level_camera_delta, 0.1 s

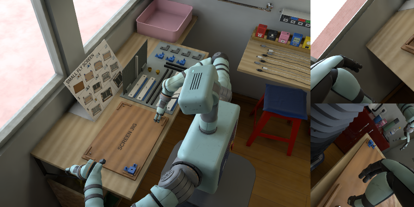R 27 1308 1049, -10 99 5, -50 -1 -87, 42, tips 12 12 104, 18 67 106, 3 67 105. L -354 1254 660, -9 99 5, 90 10 -42, 81, tips 13 10 103, 18 -89 104, 3 -90 105. Base. Camera 1384, 0 75 66, 100 0 0

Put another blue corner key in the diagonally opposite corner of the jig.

R523499550500500500501t500500500i500501500m500500500 L500500500 B500500500
